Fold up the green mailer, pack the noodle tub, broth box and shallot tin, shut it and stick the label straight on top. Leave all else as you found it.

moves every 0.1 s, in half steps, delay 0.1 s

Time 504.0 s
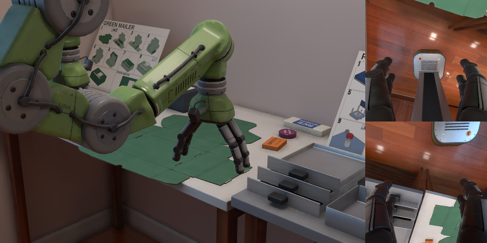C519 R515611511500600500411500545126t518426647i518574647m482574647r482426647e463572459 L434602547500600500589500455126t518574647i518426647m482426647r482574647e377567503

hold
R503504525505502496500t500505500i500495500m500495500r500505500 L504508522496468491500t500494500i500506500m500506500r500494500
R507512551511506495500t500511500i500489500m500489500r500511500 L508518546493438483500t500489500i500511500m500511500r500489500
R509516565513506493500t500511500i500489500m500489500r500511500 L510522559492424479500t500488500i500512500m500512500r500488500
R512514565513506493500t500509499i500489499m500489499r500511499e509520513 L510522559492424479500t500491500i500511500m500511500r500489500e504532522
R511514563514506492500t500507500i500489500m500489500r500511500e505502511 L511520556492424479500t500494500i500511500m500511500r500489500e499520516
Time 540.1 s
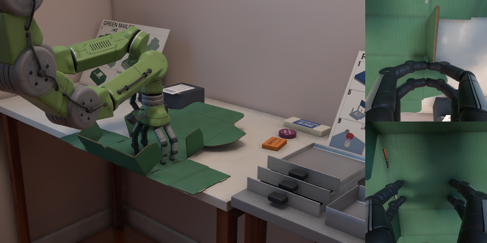C519 R479643596500600501427500568088t518447647i518552647m482552646r482448647e438587531 L472632651515598516427500568000t519508631i518495631m482494631r482506632e399574601

Rr500513501 L474482471508500493500t500483486i500525479m500526478r500474477
Ri500491501 L472486467512500491500i500524478m500525477r500474477
Rr500512501 L471488466514500488500t500488490i500519484m500520484r500480483
Ri500494502 L471492466515500486500t500493494i500513490m500514489r500486489
Ri500495502r500510502 L469496464515500486500t500497497i500507495m500508494r500492494
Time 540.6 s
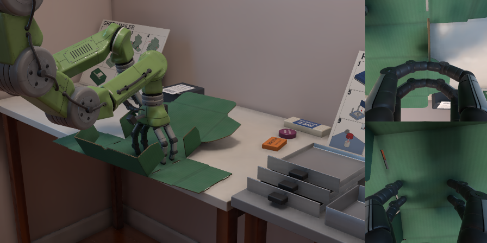C519 R479643596501600501426500568084t518447647i518548646m482552646r482450646e438587531 L465626644524593526427500568000t518506629i518497629m482495630r482505630e387585591

Ri500496502m500500501 L468504463515500486500t500501500i500500499m500501498r500499498
Rt500501500r500509502 L466510465515500486500t500501500i500499499
Ri500497502 L468518463514498488500t500494495i500510492m500512490r500487490
Ri500498502r500508501 L468524463511498488500t500488491i500520482m500521481r500478480
Ri500499502r500507501 L470530467509500492500t500486489i500523478m500524477r500476476
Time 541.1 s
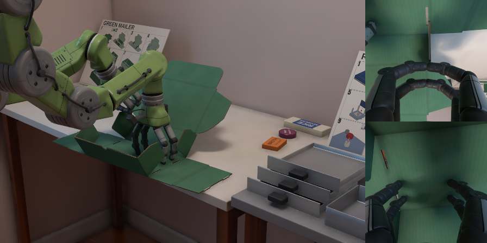C519 R479643596501600501426500567084t518448647i518548647m482552647r482451647e438587531 L458623636536585539427500568000t518507626i518496627m482495628r482506629e372594580

L475534474t500487491i500522481m500523479r500477478
Ri500500501r500506501 L485532486m500522479
Ri500501501r500505501 Lt501488492i500521482r500478479
Ri500502501
Rr500504501 Lt500489492m500521480r500479479
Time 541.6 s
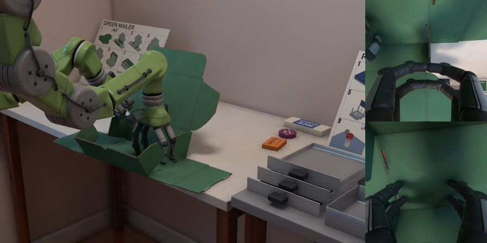C519 R479643596500600501426499567084t518448647i518548647m482552647r482451647e438587531 L453625631538582542427500568000t519507624i518496625m482495627r482505627e363597575

Ri500503501r500503501 Li500520483
Ri500504501 Lt500491495i500517487m500518484r500482483
Ri500505500r500502500 Lt500489493i500519484m500520480r500479480
Lt500491496i500516488m500517485r500482484
Ri500506500r500501500 Lt500489493i500518484m500520481r500479480
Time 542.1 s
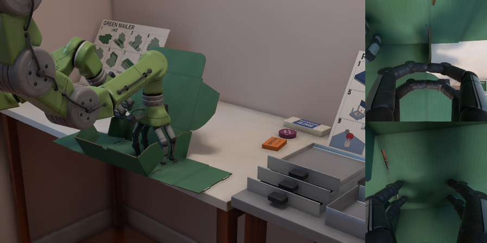C519 R479643596500600501426499567084t518448647i518549647m482552647r482451646e438587531 L453625631538582542427499568000t518508623i518496624m482494626r482506626e363597575

Ri500507501r500500501 Lt501491496i500516488m500518485r500482484
Rm500500499 Lt500510507i500489507m500491505r500509505
Ri500508500r500499501 Lt500512507i500491507m500493505r500507505
Rr500498501 Lt500511507m500492504r500507504
Ri500509500 Lt500507507m500496502
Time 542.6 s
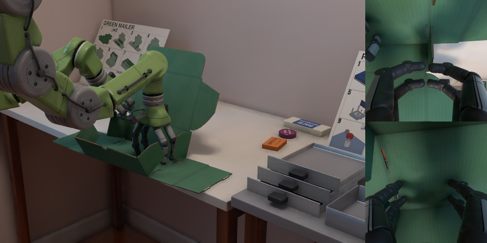C519 R479643596500600501426499567085t518448647i518549647m482552646r482451646e438587531 L453625631538582542427499568007t518512623i518490630m482489630r482511630e363597575

R495520496t500504500i500500501m500496500r500504500 Li500499500r500501500
R490506497497498500500t500510497i500492495m500490498r500510494 Lt500502506i500501500m500501500r500499500
R481488498497494500500t500512493i500488490m500487493r500512491 Lt500502507i500497500m500497500r500503500
R482468497498492499500t500510492i500487488m500487489r500513487 Lt500502507i500498500
R488454496500492500500t500508491i500488488m500487487r500512489 Lt500508508i500499500m500499500r500501500
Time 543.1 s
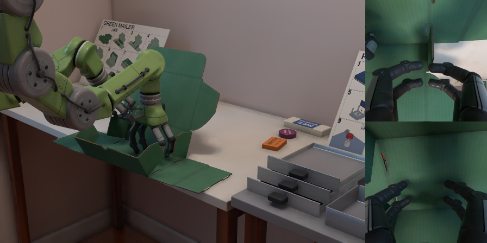C519 R477642595500600500424500565063t518459642i518539640m482541642r482462640e437588530 L454625632538583542427499568008t518510623i518487631m482486630r482513630e363597575

R493454492t500511490i500489493m500489491r500511493 Lt500501504i500513492m500513492r500487492
R497456490499496502500i500489496m500489495r500510497 Lt500494500i500524483m500524483r500476483
R504458488i500494499m500491498r500506499 Lt500488497i500527478m500527479r500473478
R511458486t500503499i500495500r500506500 L500518500i500520486m500520486r500479486
R516462482t500504500i500495500m500495500r500505500 Lr500480486
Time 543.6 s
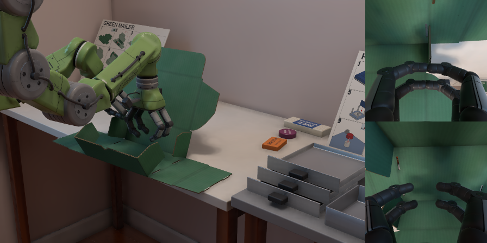C519 R476629593500600501422500562037t518472631i518524631m482524631r482476631e437585529 L454625632538583541427499568000t518508622i518496624m482494625r482506625e363597575

R518466479t500506500i500495500m500496500 Lt500490498i500518489r500480485
R522474474t500506500 Lt500490497i500519487m500521484r500479483
R526484469
R528492466t500504500 Lt500490496
R528496463t500500499i500497499m500497499r500503499e502486481 Li500518487m500520484r500480483e494506498
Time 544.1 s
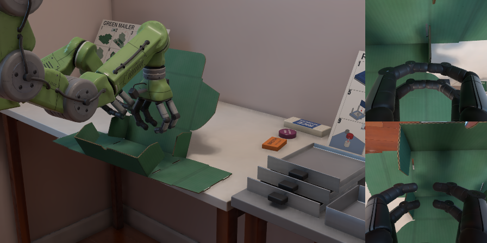C519 R482622585500600500422500562024t518479631i518519631m482519631r482481631e438581526 L454625631538583541427500568000t518508623i518497624m482494626r482505626e363597575

R528498463t500503498i500492497m500492497r500508497 Lt500491496
R525506466t500503500i500498500m500498500r500502500 Li500517487
R518530479t500503499i500498499m500498499r500502499 Lt500492496m500519484r500481483
R509554492t500501501i500503501m500502501r500498501
R504568498i500502501m500502501 Li500516487
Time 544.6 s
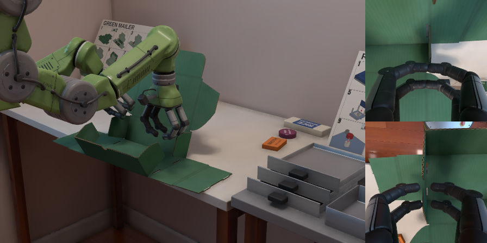C519 R488628578499600500422500562016t518483630i518515629m482515629r482485630e439582522 L454625631538583541427500568000t518508622i518497624m482494626r482505626e363597575

R502564501t500502501i500498501m500498501r500502501 Lt500493497m500518484r500482483
R499544502t500505501i500496501m500496501r500504501 Lt500493497i500515488
R499522502t500505500i500495500 Li500514488m500517484r500483483
R498508499t500505500i500495500m500495500r500505500 Lt500494497
Rt500504500i500495500m500495500r500505500 Lr500483484
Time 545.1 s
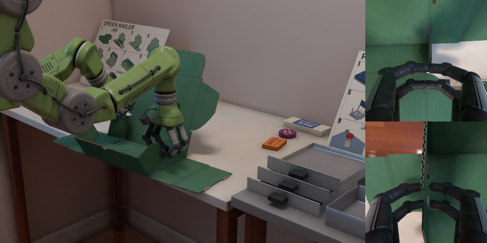C519 R488637578500600500422500562008t518488631i518512630m482512631r482488631e438586521 L454625631538583541427499568000t518508621i518497623m482494625r482506625e363597575

Ri500495500m500495500r500505500 Li500513490m500516486
Rt500504500i500495500m500495500r500505500 Lt500494498r500484485
Rt500504500i500495500m500495500r500505500 Lt500495498i500512490
R500502503t500500499i500499499m500499499r500501499 Lm500515486
R502510507t500503497i500494496m500495496r500506496 Lt500495499
